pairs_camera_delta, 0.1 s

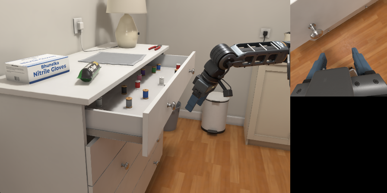R 192 31 1011, -33 75 58, 63 -28 72, 66. Camera 1227, 2 -94 -34

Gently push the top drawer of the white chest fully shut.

position x=+0 y=-3 z=+56 rotation rx=+6.3 ry=-9.3 rz=-5.0
